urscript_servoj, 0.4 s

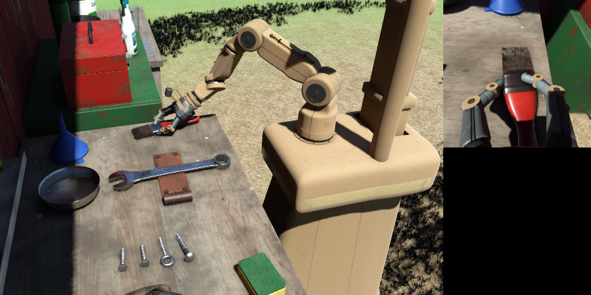R joints 45 56 97 -55 -45 125, 480 -233 898, 82 0 -57, 7 -99 11, 35, tips 0 -26 122, 10 13 120, -10 33 123. Torso joints 458. Camera 585 923 1612, -21 -79 -57, -97 26 0
servoj([0.7810, 0.9740, 1.6865, -0.9535, -0.7868, 2.1891])
rq_move(171)
set_thumb([0.000, -0.026, 0.122])
set_index([0.010, 0.013, 0.120])
set_middle([-0.010, 0.033, 0.123])
set_torso([0.458])

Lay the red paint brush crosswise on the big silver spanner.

servoj([0.7759, 0.8219, 1.7507, -1.1244, -0.7731, 2.3405])
rq_move(207)
set_thumb([0.000, -0.007, 0.116])
set_index([0.010, 0.012, 0.121])
set_middle([-0.010, 0.007, 0.117])
